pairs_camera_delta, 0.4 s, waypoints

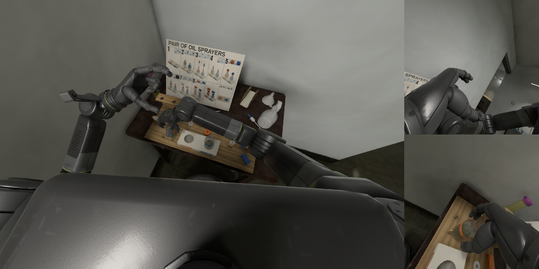R -159 -32 676, -1 44 90, -91 -37 17, 66, tips 15 6 124, 24 87 125, 7 87 126, -10 40 66, -21 40 59. L -112 -117 362, 93 34 -17, -33 94 10, 87, tips 15 4 124, 23 -97 126, 7 -98 126, -10 -40 66, -21 -39 59. Base. Head 4 64. Camera 1427, 0 -44 -90

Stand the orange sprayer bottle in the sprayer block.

R: position x=+0 y=+0 z=+0 rotation rx=+0.0 ry=+0.0 rz=+0.0 grip=-18 thumb thumb_x=+0 thumb_y=+11 thumb_z=+0 index index_x=+0 index_y=-12 index_z=+0 middle middle_x=+0 middle_y=-11 middle_z=+0 ring ring_x=+0 ring_y=+0 ring_z=+0 little little_x=+0 little_y=+0 little_z=-1 | L: position x=+0 y=+0 z=+0 rotation rx=+0.1 ry=-0.1 rz=+0.1 thumb thumb_x=+0 thumb_y=+0 thumb_z=+0 index index_x=+0 index_y=-1 index_z=+0 middle middle_x=+0 middle_y=+0 middle_z=+0 ring ring_x=+0 ring_y=+0 ring_z=+0 little little_x=-1 little_y=+0 little_z=-1
